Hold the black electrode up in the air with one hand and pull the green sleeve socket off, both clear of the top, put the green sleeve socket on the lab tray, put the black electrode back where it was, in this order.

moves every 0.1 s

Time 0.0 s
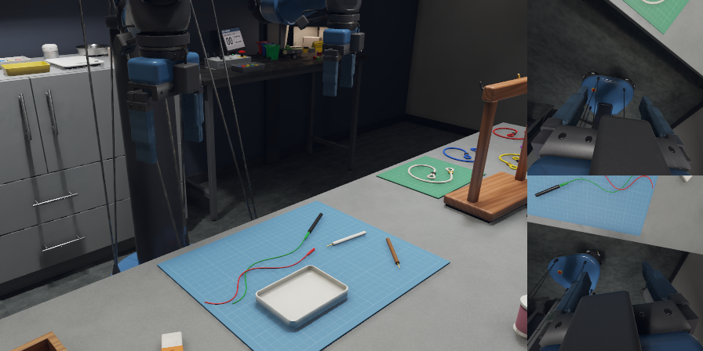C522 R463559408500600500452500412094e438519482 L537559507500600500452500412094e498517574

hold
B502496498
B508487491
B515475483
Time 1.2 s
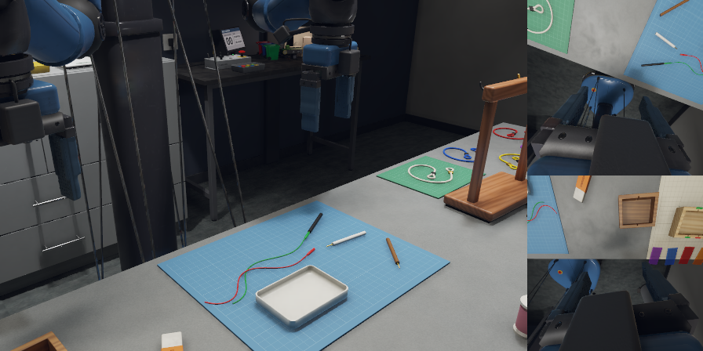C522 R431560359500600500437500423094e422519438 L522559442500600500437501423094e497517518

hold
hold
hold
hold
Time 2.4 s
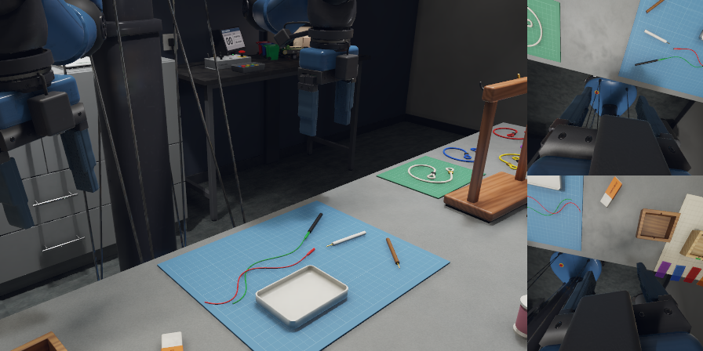C522 R441560363509599504456507411069e422519437 L522561439500600500427500432074e497516514

R527502510502484492500 L497505488500513500500
R526501511502484492491 L498505488500513500492
R526501512502484492500 L498504489500513500500
R526501512502484492491 L498504489500513500492
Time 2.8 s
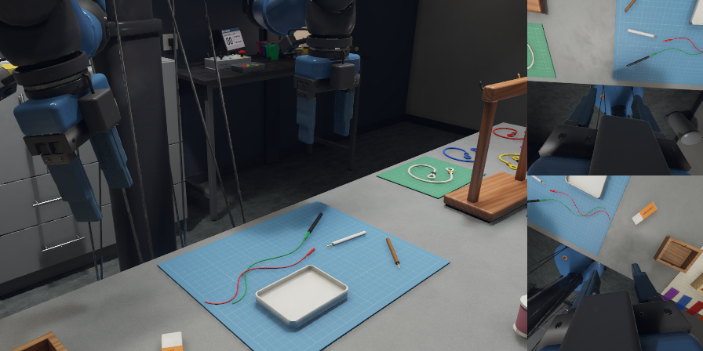C522 R453561368520598510480514403052e423519438 L521563433500600500415500448058e497514510

R526500512502483492500 L498505489499512500500
R526500512502483492492 L497505489499513500492
R526501512502484492500 L497505489500513500500
R525501511502484492491 L497506490500513500492
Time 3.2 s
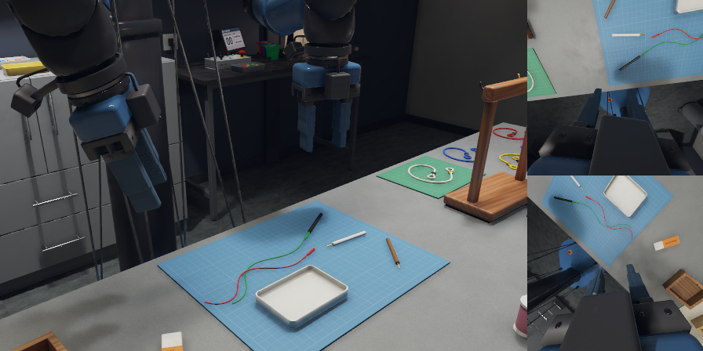C522 R465561374527594520508518402035e425519438 L520566429500600500406500466042e498512506

R525500511502484492500 L498507490500513500500
R526500512502484492491 L498507490500512500493
R526501512502483492500 L498507491500512500500
R525501512502483492500 L498508492500513500500
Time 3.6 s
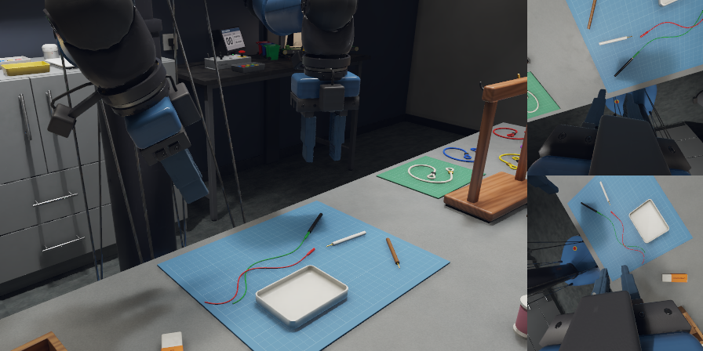C522 R476561379532590530535519408024e428518435 L519569424500600500401500485034e498510501

R525501512502484492500 L498509492499513500500
R524501512501484492500 L498509493499513500500
R524501512501484492500 L499510493500513500500
R525502512502484492500 L499511494500513500500
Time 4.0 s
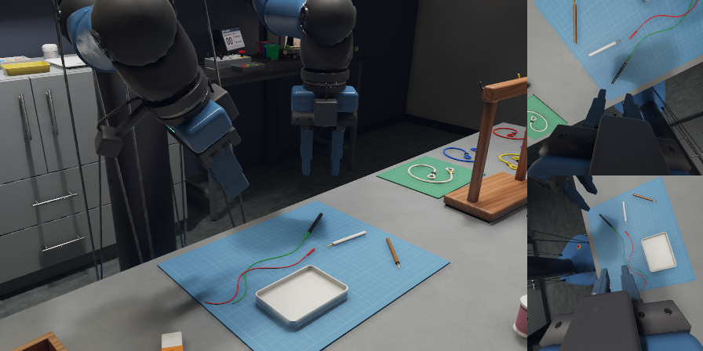C522 R486562384533586539557515419024e432516433 L518573421500600500400500503034e498508498

R524503512502484492500 L499511495500513500500
R524503511502484492500 L499511495500512500500
R524504511502483492500 L499510496500512500500
R523504511502483492500 L499509496499511500500
